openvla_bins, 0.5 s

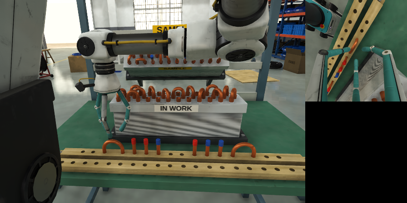R -138 100 672, 3 93 36, 9 -36 93, 45, tips 0 -29 200, 25 14 200, -25 14 200. Base. Camera 405, -3 -93 -36

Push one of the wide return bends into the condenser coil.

128 132 129 128 129 128 65 128 128 128 128 128 128 128 128 128 128 128 128
